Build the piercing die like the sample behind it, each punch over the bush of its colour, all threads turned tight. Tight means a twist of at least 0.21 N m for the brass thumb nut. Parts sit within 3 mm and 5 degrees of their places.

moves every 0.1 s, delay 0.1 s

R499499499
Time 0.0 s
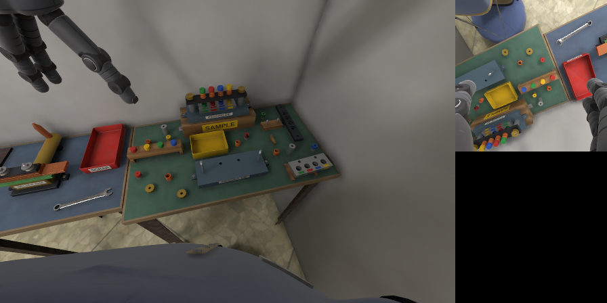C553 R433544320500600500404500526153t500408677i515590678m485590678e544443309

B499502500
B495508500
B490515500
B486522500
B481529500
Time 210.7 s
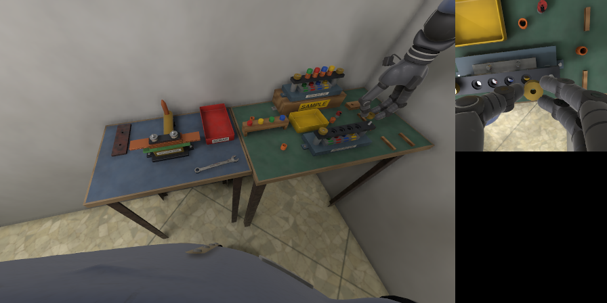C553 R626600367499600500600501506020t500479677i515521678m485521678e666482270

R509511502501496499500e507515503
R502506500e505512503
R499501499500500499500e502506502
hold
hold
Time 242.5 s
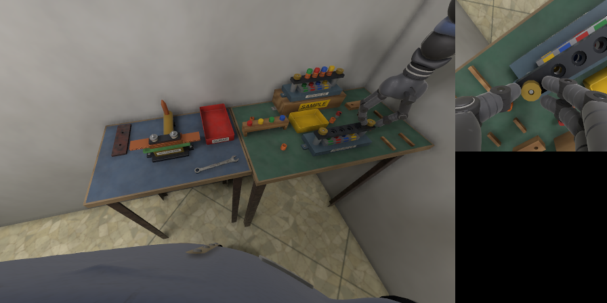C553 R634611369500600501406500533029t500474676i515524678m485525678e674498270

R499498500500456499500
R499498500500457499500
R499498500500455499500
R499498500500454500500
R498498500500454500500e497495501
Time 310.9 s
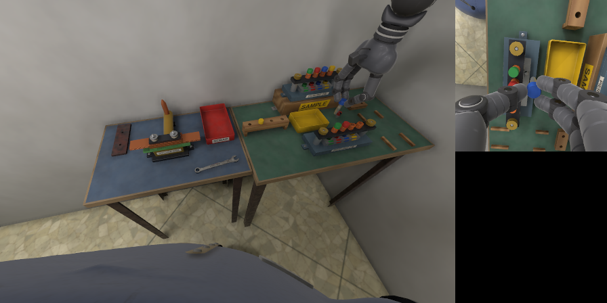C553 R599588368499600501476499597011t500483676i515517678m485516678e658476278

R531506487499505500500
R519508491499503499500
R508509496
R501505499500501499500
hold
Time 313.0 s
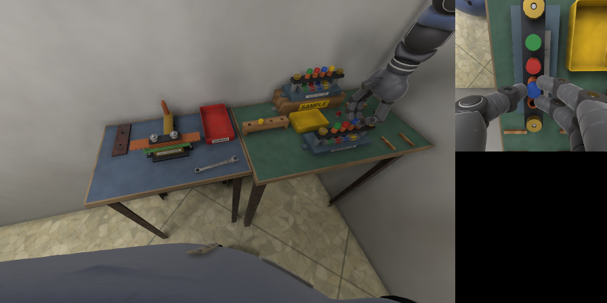C553 R614605363499600500485500599011t500483676i515517678m485516678e667486273

R498501499
hold
hold
hold
hold
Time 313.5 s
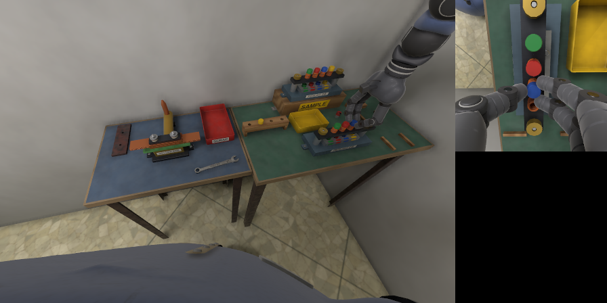C553 R614606363499600500485500599011t500483676i515517678m485516678e668488273

hold
Rt500503499i500497499m500497499
Rt500501500i500499500m500499500
Rt500499500i500502500m500502500
Rt500497500i500503500m500503500
Rt500496500i500504500m500504500
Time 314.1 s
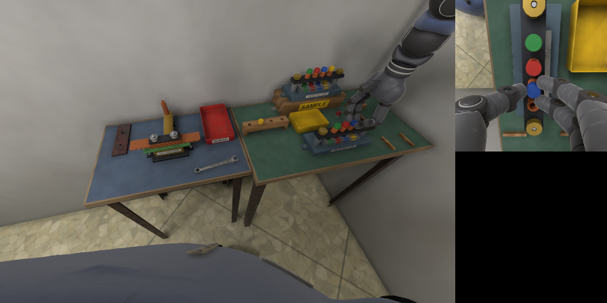C553 R614606363499600500485500599013t500482677i515518678m485517678e668488273

Rt500492500i500508500m500508500
Ri500505500
Rm500504500
hold
hold
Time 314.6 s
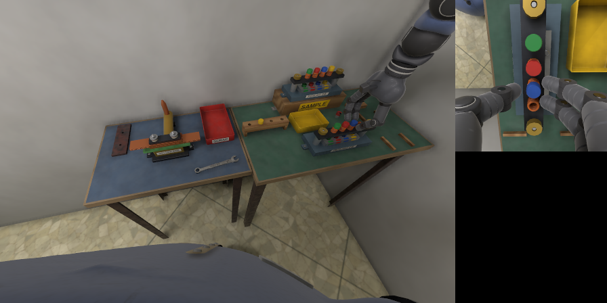C553 R614606363499600500485500599029t500474677i515525678m485525678e668488273

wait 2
R499495499
R499488499
R492483501500499500500
R479482504500496500500
R465486507500494499500e483488518
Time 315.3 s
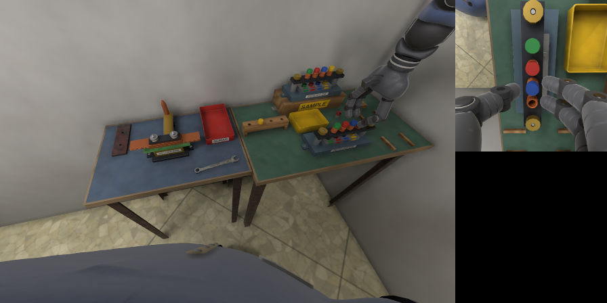C553 R611602363499600500484500599029t500474677i515525678m485525678e667486273

R456493509500492499500e479489525
R451499509500489500500e478493529
R450502509500488500500e478495531
R451503509500487500500e477496531
R450504510500486501500e475497531
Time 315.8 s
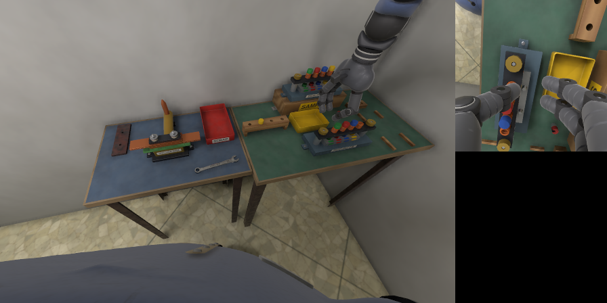C553 R587600368501600500465500594029t500474677i515525678m485525678e655479287

R450505509500486501500e474499531
R451505509501486501500e473500530
R452507509501486500500e472501530
R451508509500486500500e470503531
R451508510500487501500e469504530
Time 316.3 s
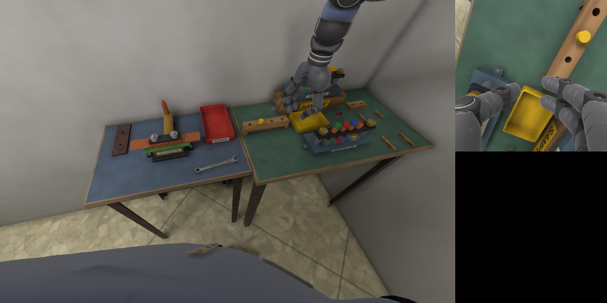C553 R560604374501600500441500581029t500474677i515525678m485525678e638477305

R452510509501488501500e469505529
R455512508501490500500e470507528
R460513507500492500500e472508525
R470513505500494501500e480510519
R483512503501497501500
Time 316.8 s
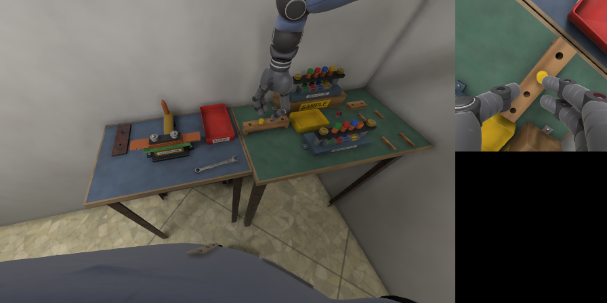C554 R536611378501600500426501567029t500474677i515525678m485525678e620479321

R493509501
hold
hold
hold
R499506499t500506500i500495500m500495500
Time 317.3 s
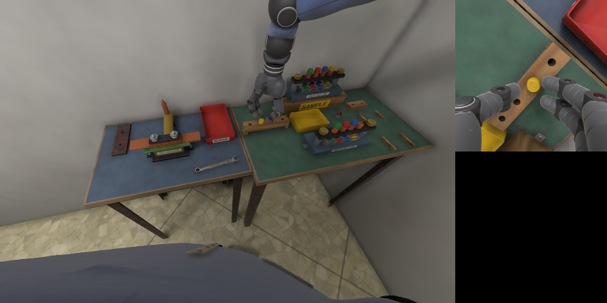C553 R533614379500600500425499566029t500474677i515525678m485525678e617481324

R499512499
R499511500t500506500i500495500m500495500
R499507499t500506500i500495500m500495500
R499503499t500506500i500495500m500495500
R499500499t500506500i500495500m500495500
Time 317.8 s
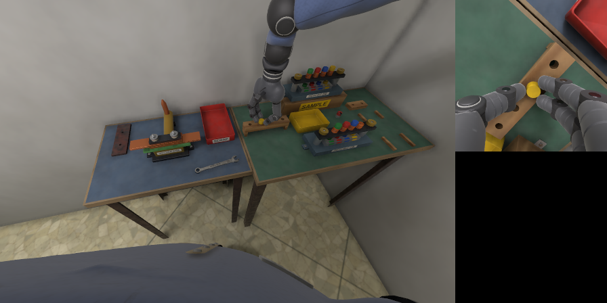C554 R533619379500600500425499566014t500482677i515518678m485518678e617485326

Rt500501500i500499500m500499500
Rt500504498i500497499m500497499
Rt500506497i500495498m500495498
Rt500508496i500494497m500494497
hold
Rt500508497i500494498m500494498
hold
R499497499
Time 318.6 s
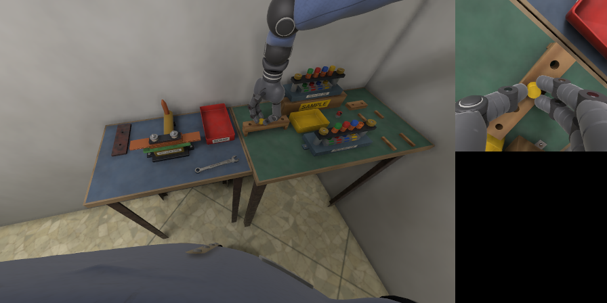C553 R533619379500600500425499566010t500484676i515516678m485516678e617485326

R499492499
R498484500e498490495
R498472499
R500462499
R507458498500501500500
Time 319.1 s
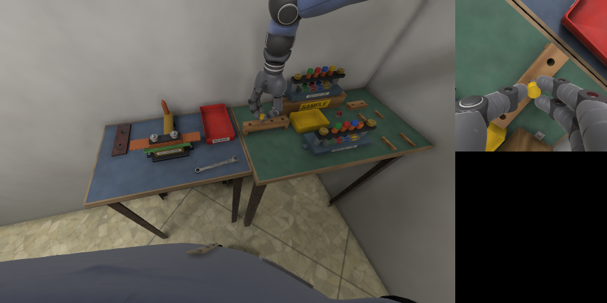C554 R533611379500600501425499566010t500484676i515517678m485516678e617480323

R515459497500502500500e511480478
R529469495499505500500e520485475
R540479493499508500500e529493474
R546485492500510500500e533498473
R547487491500510499500e532500473
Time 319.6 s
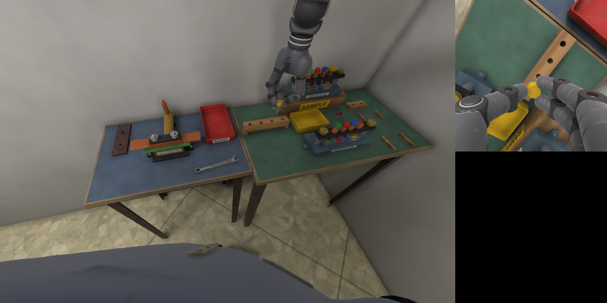C553 R549594377499600501432499573010t500484676i515517678m485517678e627471310

R546489491500511499500e530502473
R546490491500512499500e529503473
R547490491499513499500e529504473
R547491492499513500500e527505473
R547493492500513499500e526506473
